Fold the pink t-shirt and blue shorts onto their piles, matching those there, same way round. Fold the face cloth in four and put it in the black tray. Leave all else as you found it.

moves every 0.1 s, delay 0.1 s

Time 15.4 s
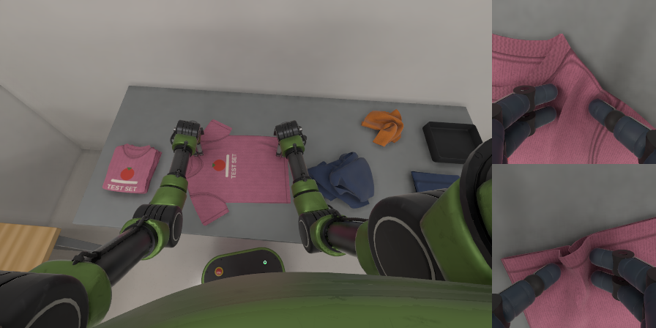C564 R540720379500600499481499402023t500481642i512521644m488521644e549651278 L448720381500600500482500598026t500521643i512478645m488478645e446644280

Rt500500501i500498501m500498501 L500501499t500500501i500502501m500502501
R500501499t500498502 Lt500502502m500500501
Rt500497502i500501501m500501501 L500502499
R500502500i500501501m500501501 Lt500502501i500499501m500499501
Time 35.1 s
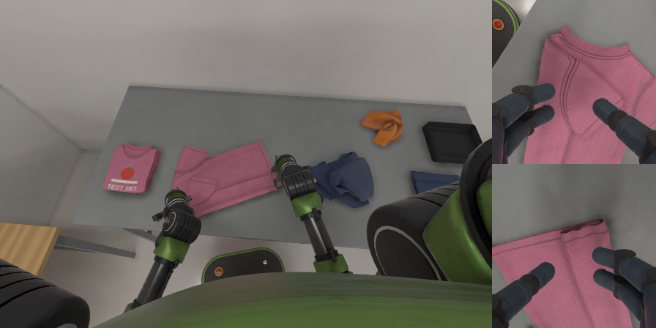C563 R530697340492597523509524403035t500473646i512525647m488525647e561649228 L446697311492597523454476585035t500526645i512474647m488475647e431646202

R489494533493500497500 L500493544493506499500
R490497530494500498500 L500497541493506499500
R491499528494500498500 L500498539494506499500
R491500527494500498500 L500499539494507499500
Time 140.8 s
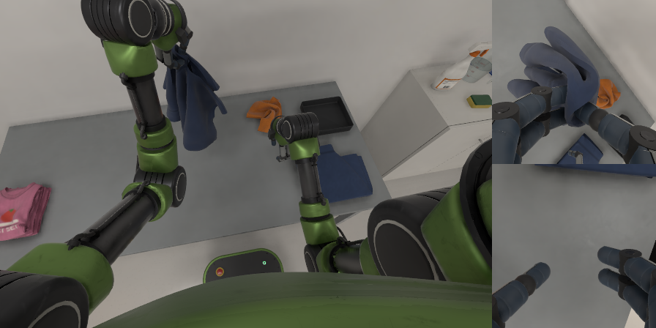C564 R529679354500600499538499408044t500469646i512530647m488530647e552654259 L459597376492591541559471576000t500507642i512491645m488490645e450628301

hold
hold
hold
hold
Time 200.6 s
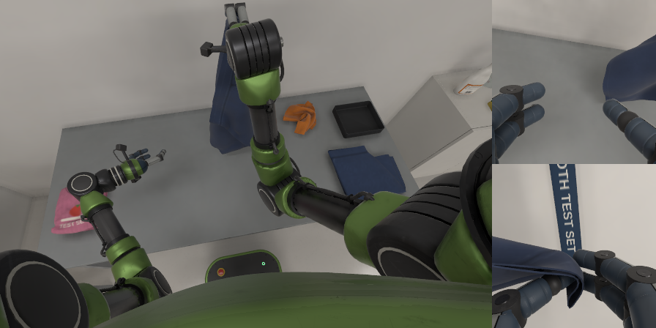C564 R494581385483505598500400505000t500495641i512508645m488507644e524638300 L419680351526557578594467493054t500536645i512465646m488465646e441654240

L506511505487495485500
L507510504487495485500
L508510504487495485500
L508509504487496485500
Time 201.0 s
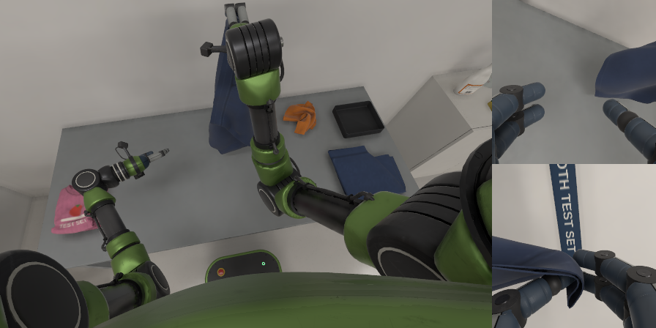C564 R494581385483505598500400505000t500495641i512508645m488507644e524638300 L421685353534564569585448506054t500536645i512465646m488465646e439653244

L508508504487496485500
L509507503487496484500
L509507503487496484500
L510506503487496484500
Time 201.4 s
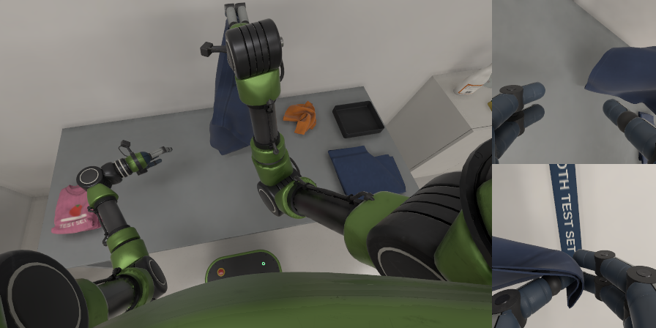C564 R494581385483505598500400505000t500495641i512508645m488507644e524638300 L423688354542567561575437518054t500536645i512465646m488465646e437653246

L510505503486497484500
L511504503486497484500
L510503503486497484500
L511503503486497484500
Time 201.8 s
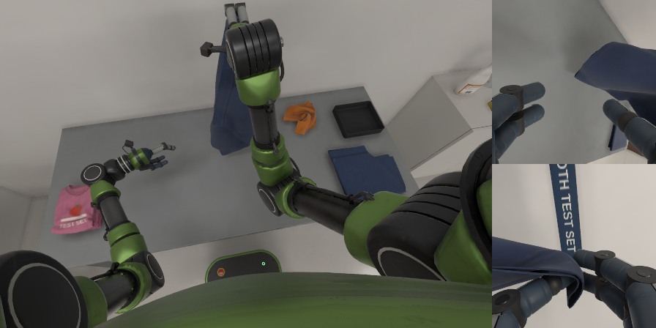C564 R494581385483505598500400505000t500495641i512508645m488507644e524638300 L427690356553567552561428532054t500536645i512465646m488465646e435653250

L512502502486497484500
L512500503486497484500
L512499502486498484500
L511499503486498484500
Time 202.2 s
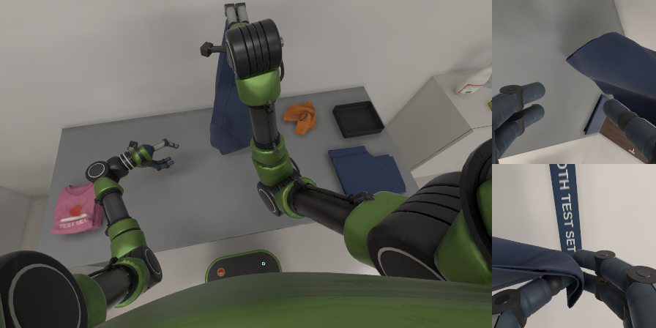C564 R494581385483505598500400505000t500495641i512508645m488507644e524638300 L431691356564564542545424547054t500536645i512465646m488465646e434652253

L511498503486498484500
L511497504486498484500
L511496503486498484500
L511495504486498484500
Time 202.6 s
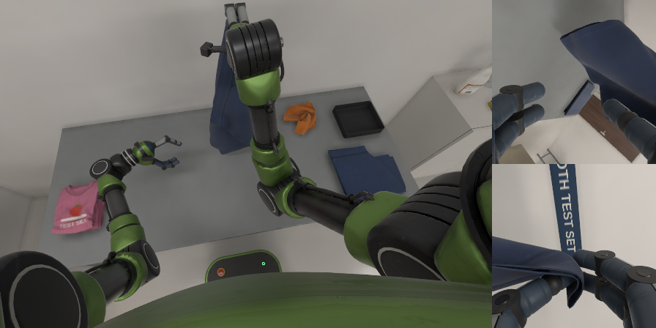C564 R494581385483505598500400505000t500495641i512508645m488507644e524638300 L435690358575557533529426561054t500536645i512465646m488465646e432651256

L510494504486498483500
L510493504486498483500
L510492504486498483500
L510491505486499483500
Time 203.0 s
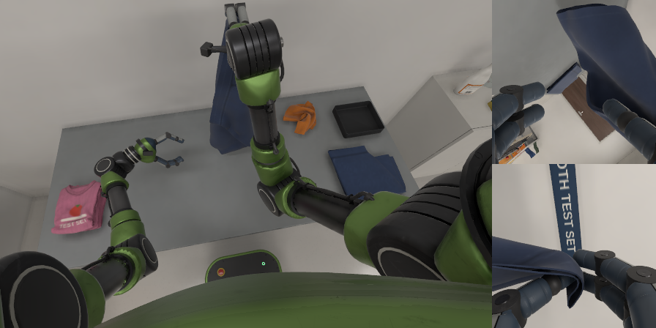C564 R494581385483505598500400505000t500495641i512508645m488507644e524638300 L438688359585546526513433573054t500536645i512465646m488465646e431650259

L509491505486499483500
L508491506486499483500
L507490506486499483500
L507489507486499483500
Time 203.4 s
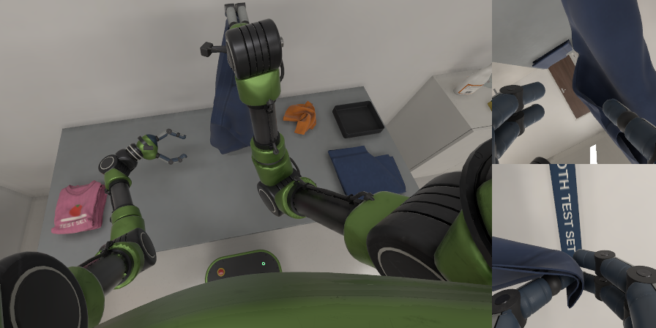C564 R494581385483505598500400505000t500495641i512508645m488507644e524638300 L441685361593531521500446584054t500536645i512465646m488465646e430649263

L507489507486499483500
L506488508487499483500
L505488508487499483500
L504488508486499482500
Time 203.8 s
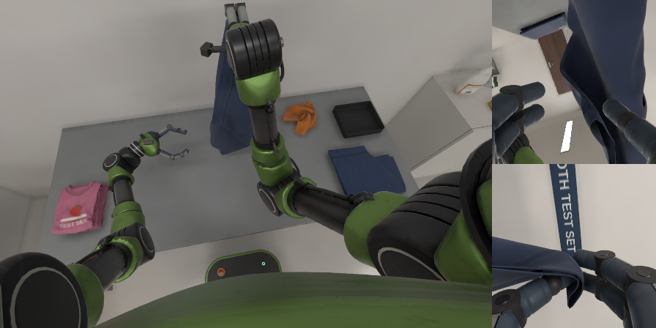C564 R494581385483505598500400505000t500495641i512508645m488507644e524638300 L443681364597515518489461592054t500536645i512465646m488465646e429648266

L503488509486499482500
L503488509486499482500
L502488510487499483500
L501488510487499484500
